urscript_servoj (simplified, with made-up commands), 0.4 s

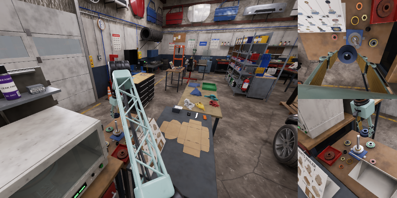R joints 46 59 67 10 44 -45, 791 -722 279, 22 -5 -98, 13 99 -2, 81. Torso joints 287. Camera 17 125 989, 36 -83 -43, -92 -40 0
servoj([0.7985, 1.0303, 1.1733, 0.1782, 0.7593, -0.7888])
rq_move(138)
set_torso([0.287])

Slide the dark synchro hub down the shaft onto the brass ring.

servoj([0.7903, 0.9897, 1.2983, 0.2153, 0.7203, -0.9461])
rq_move(157)
